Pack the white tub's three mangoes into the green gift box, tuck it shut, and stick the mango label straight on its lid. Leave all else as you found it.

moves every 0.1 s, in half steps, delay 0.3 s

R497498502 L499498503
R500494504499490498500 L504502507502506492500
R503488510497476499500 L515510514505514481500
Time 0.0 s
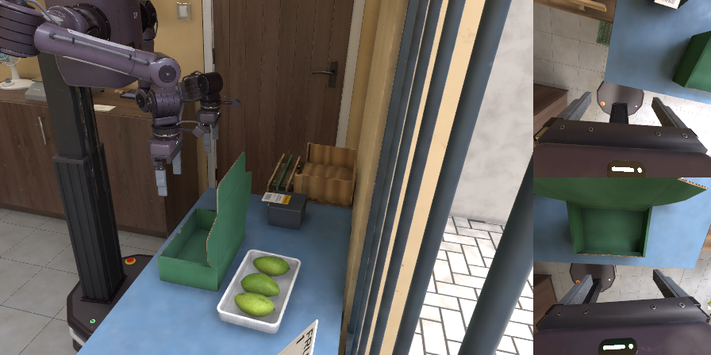C528 R444627481500600500490500400110e383529451 L459639576500600500490500401110e393615630

R506482515496468500500 L521512520507520475500
R507480517497464499500 L525512523506520474500
R507482517500464500500 L524512521506520474500
R506482515503464501500 L521508520506520471500
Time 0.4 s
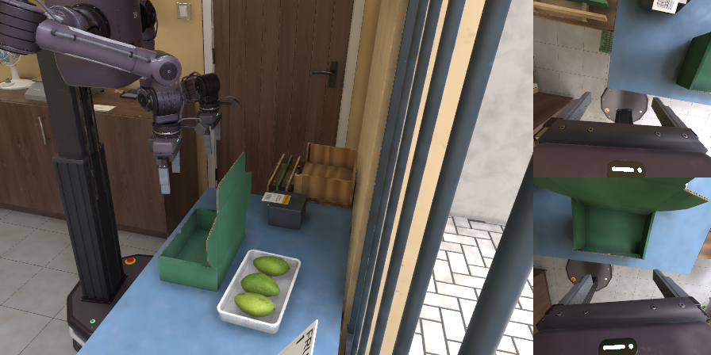C528 R444625482500600499502499400110e384527451 L461641577509600503483504402110e394615634

R505484513505464501500 L521506520506520471500
R504484516505466501500 L521506520505522472500
R505484518507466501500 L520502523503522473500
R506484519509466500500 L519500526503520473500
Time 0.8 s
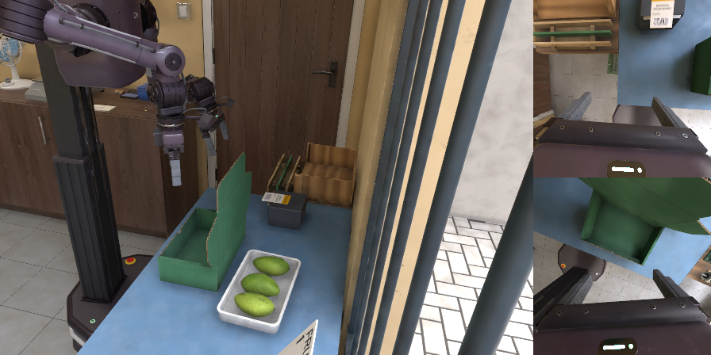C528 R446622485500600500530500405110e387522452 L466643582531595505470515406110e399614649

R506484519512468498500 L517498525505520472500
R505484520513468495500 L515496526506522474500
R504488519512470493500 L513494527505522476500
R504490519512474493500 L511492528504522479500
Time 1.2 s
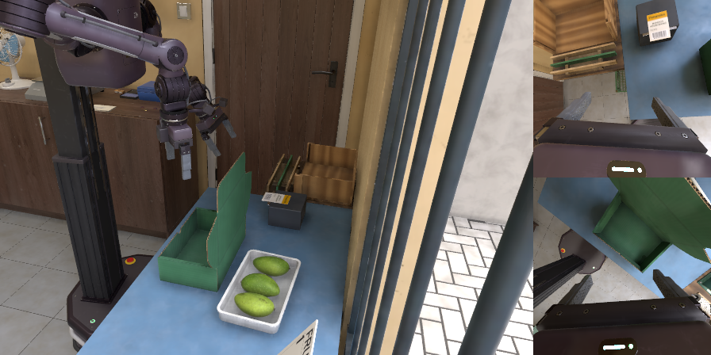C528 R448618489499600506554505416110e388520453 L471644587551586502459526412110e409606667

R504490519513478490500 L508490530504520484500
R505490518512480489500 L505490534505520485500
R503492517511480487500 L502488536505522485500e548400523
R503492517512480484500 L503482546506524487500e523406528
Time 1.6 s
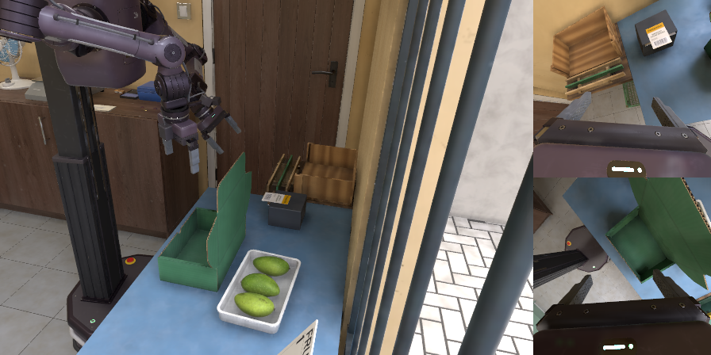C528 R450616493502599516571510430110e385522452 L475642593565576496451538421110e428585682

R505492518511480480500 L500476560508528491500e491414544
R505492520511480475500 L498468565507530496500e441432570
R504492523510480473500e456618507 L493462568505532501500e388452591
R504492523509480472500e458596515 L489460570506532506500
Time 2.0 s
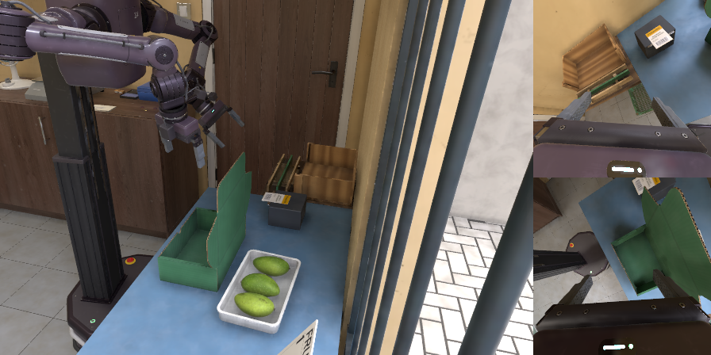C528 R451615496510596526582507444110e379531450 L476638601571569487443546433110e438563688

R502494520509480472500e460568518 L486460572505532513500
R505496513508484477500e467540514 L486458568502530520500
R504498507504492486500e481512506 L485460566502526524500
Re493496499 L486462563500524525500
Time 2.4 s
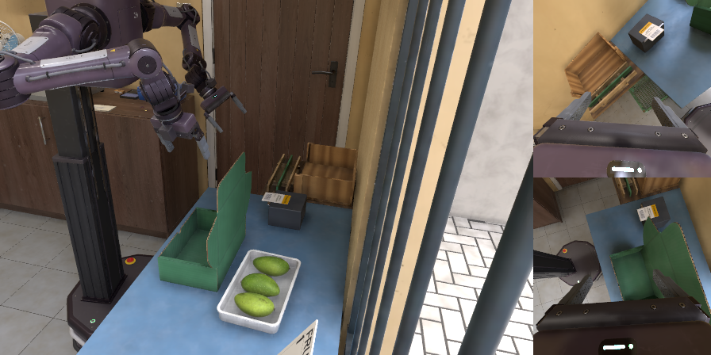C528 R453613501524590537590493457110e368555451 L475630616564571473427547451110e418549705

L486462563499522526500
L483460563498522529500
L482460561498520529500
L487466549497516523500
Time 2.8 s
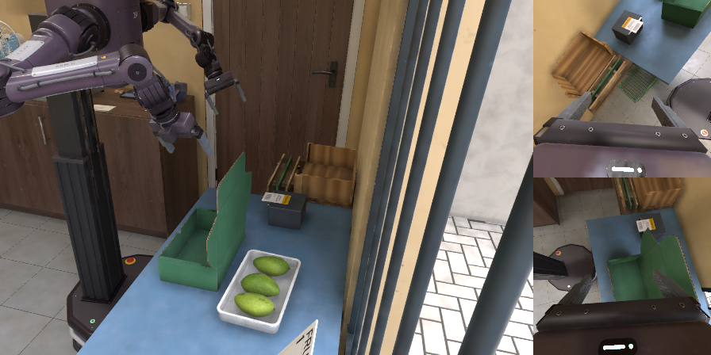C528 R454613502530586540592486462110e363560453 L471621630544581462411533468110e395542711

L493478527497510515500
L497490511
hold
hold
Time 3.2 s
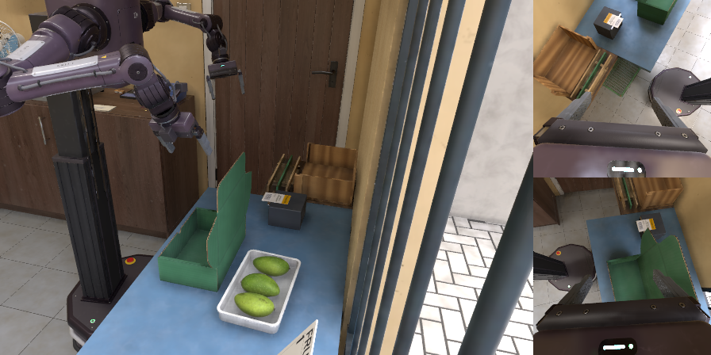C528 R454613502530586540592486462110e363560453 L468613642523586455403516480110e389542712

hold
hold
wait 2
R496498500
hold
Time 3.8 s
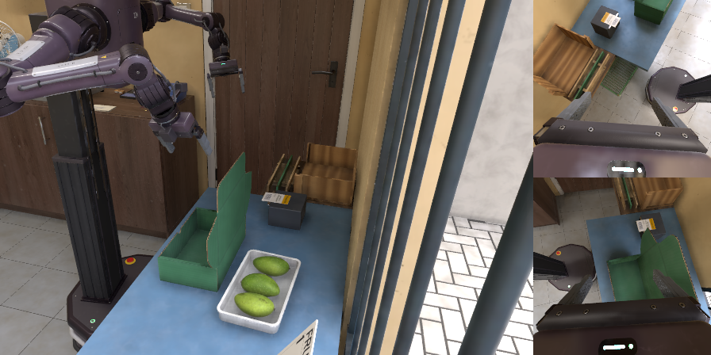C528 R454613502530586540592486462110e363560453 L468613642521586454403514481110e390542712

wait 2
R497494499 L498496501
R497482499e500482500 L498482501e503482501
R498466501e500462500 L498466501e503464501
R498456501e502452499 L497456499e504454500
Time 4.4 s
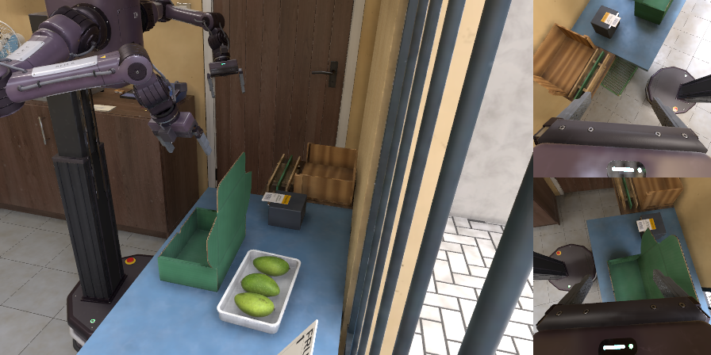C528 R454613502530587540592486462110e363561453 L468613642521586455403514481110e390542712

R497458499e502454499 L497458499e504456500
R497468499e501464497 L497468499e504466500
R497484499e501480497 L498482501e503482501
hold
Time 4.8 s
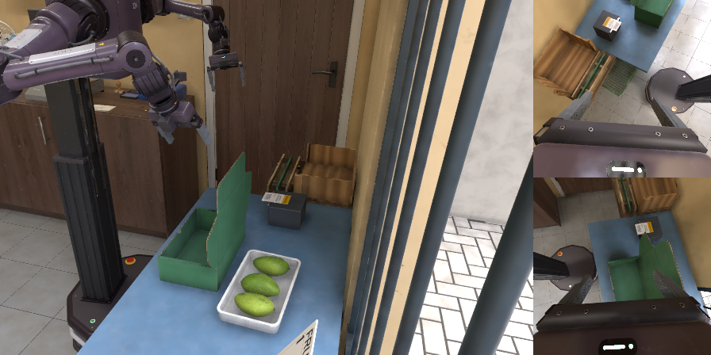C528 R454605502530586540592486462110e363554454 L468605642521586455403514481110e390536712

hold
hold
hold
R497498502
R498498504
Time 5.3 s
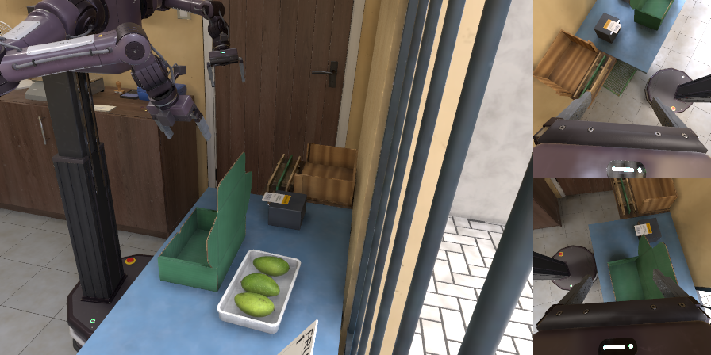C528 R454602502530587540592486462110e363550453 L468602642521586455403514481110e390531712

R500498504
R502500508499498503500e515490494
R501500511e519486494
R502500512498498504500e523480492
R500502512496496505500e527478491
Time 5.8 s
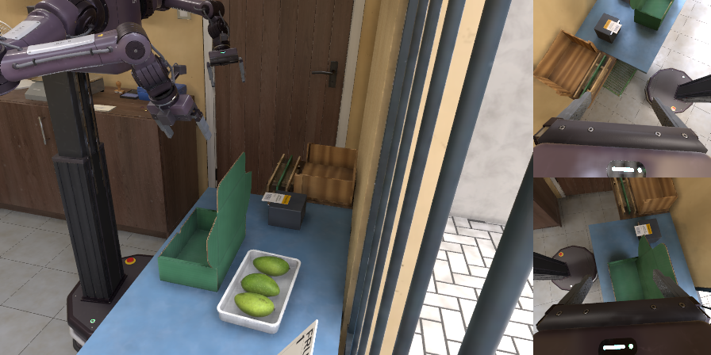C528 R454602503530586540592486462110e363549453 L468602642521586455403514481110e390531712

R501502506494498506500e529470490
R499502503494500506500e525464491
R497502495492502507500e520458491
R494504485491506508500e521452493
